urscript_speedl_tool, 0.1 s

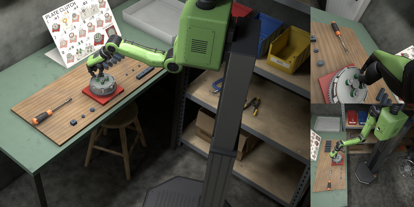R -234 1344 1606, 8 99 9, -99 6 16, 1, tips 11 36 124, 16 59 126, 7 45 76, -10 40 69. Base. Camera 2317, 3 69 73, 100 -4 0

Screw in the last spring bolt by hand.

speedl(in_tool([0.000, 0.000, 0.000, 0.00, 0.00, 0.00]), a=5)
rq_move(238)
set_thumb([-0.006, -0.055, 0.002])
set_index([-0.007, 0.052, 0.005])
set_middle([0.000, 0.000, 0.000])
set_ring([0.000, 0.000, 0.000])
set_base([0.000, 0.000, 0.00])
